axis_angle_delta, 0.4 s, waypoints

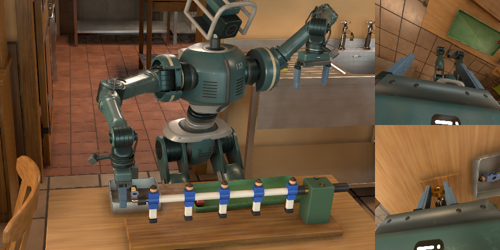R 524 -538 136, 1 0 -100, -97 23 -1, 30. L 345 234 371, 0 0 -100, 0 -100 0, 110. Base. Camera 1870 -972 984, -83 39 -39, 41 91 5

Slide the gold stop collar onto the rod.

right position: 0.4 0.6 0.0; rotation: -0.69 -0.62 0.38 0.2; gripper: 0.1
left position: 0.0 0.0 0.0
base: 0.0 0.0 0.0
